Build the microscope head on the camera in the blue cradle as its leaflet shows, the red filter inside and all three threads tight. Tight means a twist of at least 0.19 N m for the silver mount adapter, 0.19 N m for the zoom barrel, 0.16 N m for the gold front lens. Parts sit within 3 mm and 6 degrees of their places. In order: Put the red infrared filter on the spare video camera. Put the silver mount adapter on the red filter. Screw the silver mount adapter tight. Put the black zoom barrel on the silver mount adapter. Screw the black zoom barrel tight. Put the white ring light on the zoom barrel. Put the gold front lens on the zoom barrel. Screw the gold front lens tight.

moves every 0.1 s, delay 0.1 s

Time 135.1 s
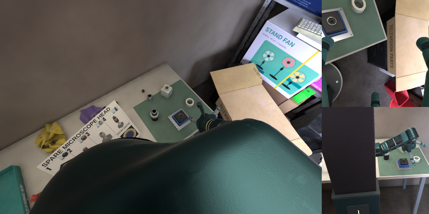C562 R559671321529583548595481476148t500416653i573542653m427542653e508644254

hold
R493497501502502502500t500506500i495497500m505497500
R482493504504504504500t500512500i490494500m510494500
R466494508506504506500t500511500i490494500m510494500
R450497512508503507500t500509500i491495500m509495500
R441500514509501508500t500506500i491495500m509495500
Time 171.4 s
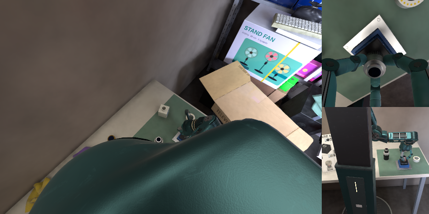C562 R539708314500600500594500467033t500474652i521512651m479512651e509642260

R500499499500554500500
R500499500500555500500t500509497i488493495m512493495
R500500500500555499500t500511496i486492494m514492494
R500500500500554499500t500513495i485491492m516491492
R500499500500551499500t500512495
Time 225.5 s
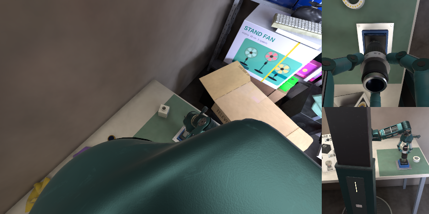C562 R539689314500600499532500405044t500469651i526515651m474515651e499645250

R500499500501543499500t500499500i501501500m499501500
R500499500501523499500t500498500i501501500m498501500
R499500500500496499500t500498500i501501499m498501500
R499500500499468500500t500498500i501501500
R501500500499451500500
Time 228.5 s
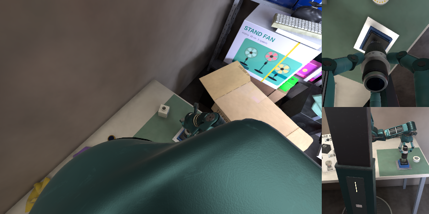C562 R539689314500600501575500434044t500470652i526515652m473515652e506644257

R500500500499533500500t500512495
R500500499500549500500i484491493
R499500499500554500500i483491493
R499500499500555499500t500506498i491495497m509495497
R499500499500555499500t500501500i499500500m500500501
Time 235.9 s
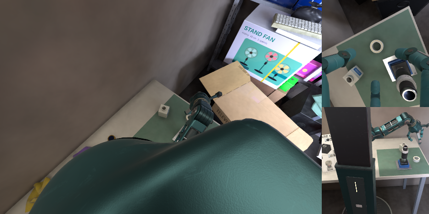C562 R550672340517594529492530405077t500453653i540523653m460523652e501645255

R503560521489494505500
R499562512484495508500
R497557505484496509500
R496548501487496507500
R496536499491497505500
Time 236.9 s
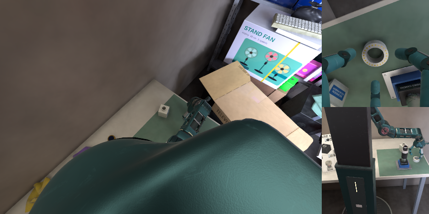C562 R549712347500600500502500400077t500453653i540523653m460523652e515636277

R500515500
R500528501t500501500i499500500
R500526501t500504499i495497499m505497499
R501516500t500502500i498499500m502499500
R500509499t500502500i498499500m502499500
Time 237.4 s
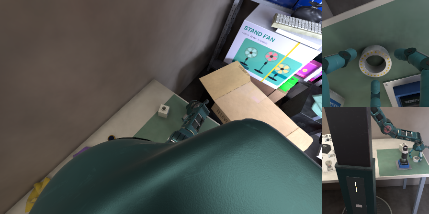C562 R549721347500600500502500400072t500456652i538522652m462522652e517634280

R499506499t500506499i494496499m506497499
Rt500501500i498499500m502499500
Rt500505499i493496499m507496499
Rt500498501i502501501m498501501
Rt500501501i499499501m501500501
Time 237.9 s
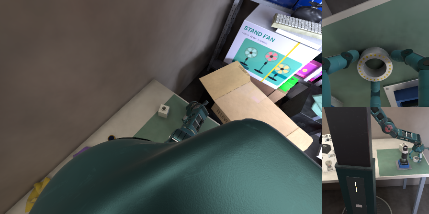C562 R549724347500600500502500400061t500460652i533519652m467519652e518632282

Rt500504501i497498501m503498501
Rt500505500m504498500
Rt500506500i495497500m504497500
Rt500501500i499500500m505497500
Rt500504499i495497498m505497499
Rt500508497i490494496m509495497
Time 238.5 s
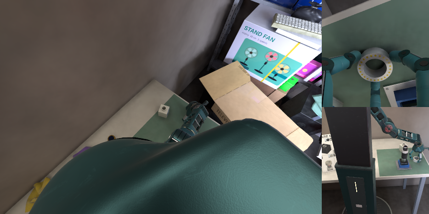C562 R549724347500600500502500400056t500463653i531518653m469518653e518633282

Rt500512496i485491494m512493495
Ri486492496
Ri487492496m512493496
hold
hold
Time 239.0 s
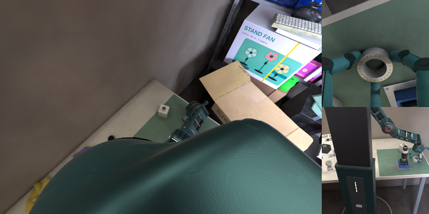C562 R549724347500600500502500400054t500464652i530518652m470517652e518633282

hold
hold
R501500501
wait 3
R500493500t500513496i484490494m515491494
R500484500501500499500i483490494m516491494
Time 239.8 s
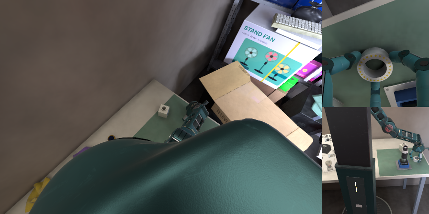C562 R550724347500600500502500400054t500464652i530518652m470517652e518632283

R501472503504499498500t500514496i483489494
R503461505507499496500
R505451505510499494500
R504445502511499494500
R500443495508498495500
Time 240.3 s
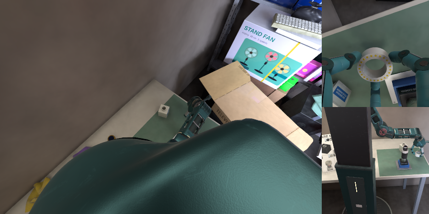C562 R551706350506599510504510401053t500464652i530517652m470517652e512639272

R495445487505498497500
R489449478504499497500
R485455470505499496500
R483465465508499495500
R483474466509499495500
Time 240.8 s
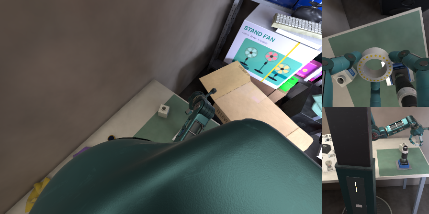C562 R547678341514596523507522403053t500464652i530517652m470517652e504644259

R486483473508499495500
R490490481506499496500
R495496491
R499499498
R500500500500500500500
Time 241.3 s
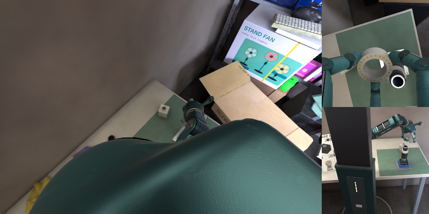C562 R542669329520591535511534406053t500464652i530517652m470517652e493646244

R500500500
hold
R500500498
R499501491499501501500
R498501484497502502500
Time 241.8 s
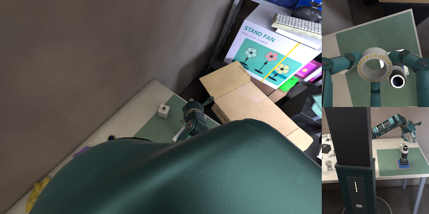C562 R541669329520591535511534406053t500464652i530517652m470517652e493646244

R497502480493503505500
R497502480489503507500
R499502483487502508500i483489494
R499502487487501508500i483489494
R499503491487501508500i483489494
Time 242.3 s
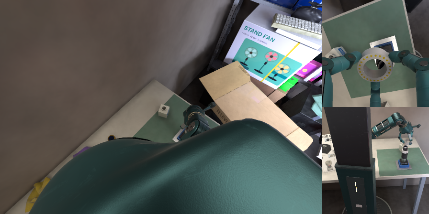C562 R540670319513597521504521402053t500464652i530517652m470517652e494646245

R500504493487502508500i483489494
R500504494489501506500i483489494
R499504495493500504500i483489494
R499506497497500502500i483489494
R500507499i483489494
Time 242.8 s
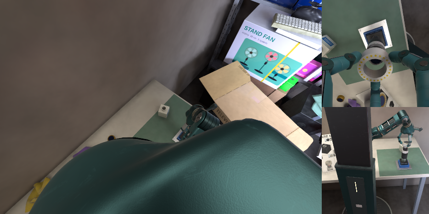C562 R539672314501600501501501400053t500464652i530517652m470517652e500645252

R500506500i484489494
R500505500i484489494
R500506500i484489494
R500508500i484489494
R500509500i484489494
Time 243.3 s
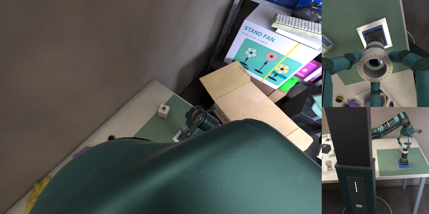C562 R539676314500600500501500400053t500464652i530517652m470517652e499645251

R500509500i484489494
R500509500i484488494
R500509500i484488494
R500509500i484488494
R500508500i484488494
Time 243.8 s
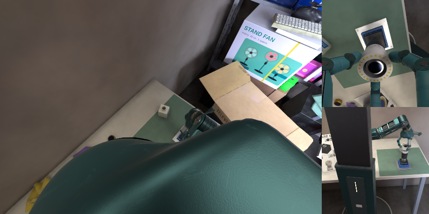C562 R539681314500600500501500400053t500464652i530517652m470517652e498645250

R500505500i484488494
R500503500i484488494
Ri484488494
Ri484488494
Ri484488494
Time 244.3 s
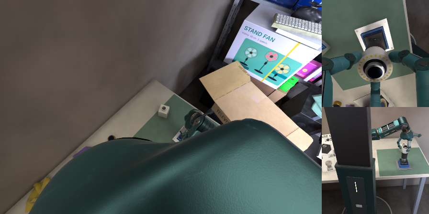C562 R539683314500600500501500400055t500463652i531518652m470517652e497645249

Ri484488494
Rt500510497i488491496m512493496
Rt500503499i496497499m504498499
Rt500499500i501500500m499500500
Rt500499500m499501500
Rt500499500i501501500m499501500
Rt500498500i502501500m498501500
Rt500495500i505503500m495503500
hold
Rt500498500
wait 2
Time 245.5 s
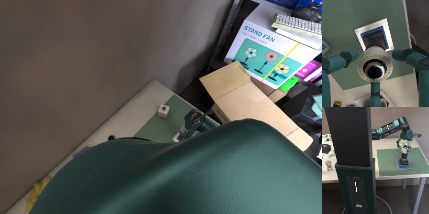C562 R539684314500600500501500400067t500458652i537521653m464521652e497645249

hold
R500487500t500501500i498499500m502499500
R498473500501499500500t500506499i492495498m507496499
R493466500507494495500t500502500i497498500m502499500
R486467499513488491500i501500500m499500500
R478475499517485488500t500498501
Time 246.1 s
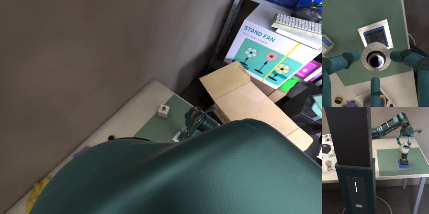C562 R538674314503600505505505400058t500462652i532518652m468519652e497645249

R474485501519483487500
R471492503520482486500
R469497506520481487500
R466502508518479488500
R463505509516477489500
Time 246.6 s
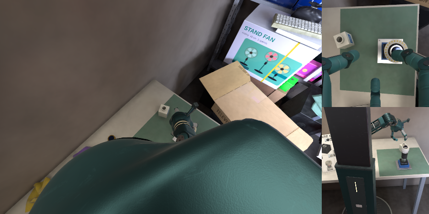C562 R525666316519589542540532414064t500460653i535520652m465520652e481644230

R458509510513475490500
R453513511509473492500
R448517512504471493500
R445520511501470493500
R443523509498470493500
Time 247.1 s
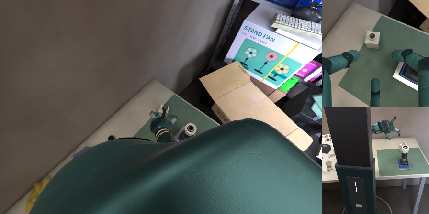C562 R501671323507575565579536450064t500460653i535520652m465520652e479640219

R443525507495471494500
R443526504492472494500
R443527501489472493500
R444527498486473492500
R446527496484474491500
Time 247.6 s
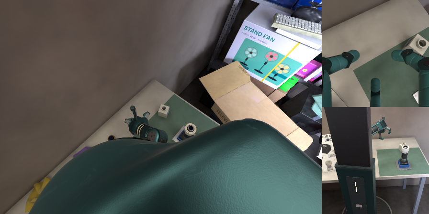C562 R469685325485582555598521495064t500460653i535520652m465520652e492644227

R448527493484476489500
R449528491484477488500
R449529488483477488500
R452529487483477488500
R458527487485480488500
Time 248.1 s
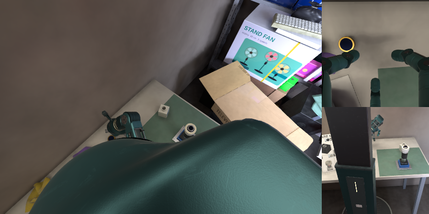C562 R440700319486597521593506535064t500460653i535520652m465520652e490645252

R466525488488483489500
R477520491492488493500
R487514495496492496500
R495507498498496499500
hold
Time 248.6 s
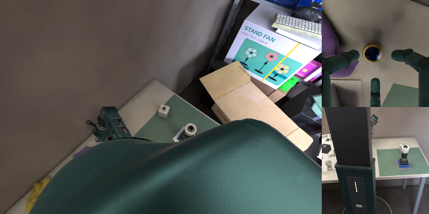C562 R425713313500600501581499559064t500460653i535520652m465520652e476640270

hold
hold
R499515499
R498527498t500502500i498499501m501499501
R499523498t500504499i496498500m503498500
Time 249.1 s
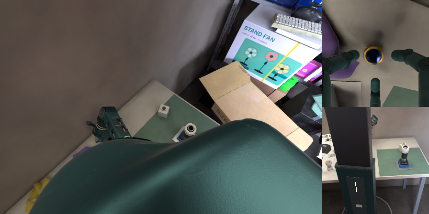C562 R424716313500600500580500560064t500460653i535520652m465520652e474639271

R499513500t500503500i499499500m501499500
R500507500t500502500i498499500m502499500
R500504500t500505499i494496499m506497499
Rt500501500i499499500m501499500
hold
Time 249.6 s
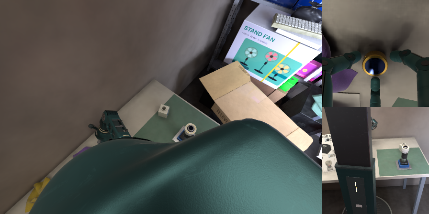C562 R424724313500600500580500560055t500464652i531518652m468518652e472638274

Rt500501501i498499501m501499501
Rt500505500i496498500m504498500
hold
Rt500505500i495497500m504497500
Rt500505500m504498500
Rt500505500i496497500m504498500
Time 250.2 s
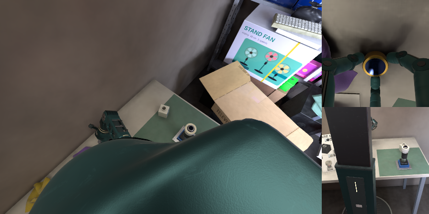C562 R424724313500600500580500560045t500470653i526515652m473516652e472638274

Rt500502499i497498499m502499499
Rt500506497i492496496m507496497
Rt500509496i488493494m512493495
Rt500511496i487493494m513493495
Ri488493495
Rt500510497
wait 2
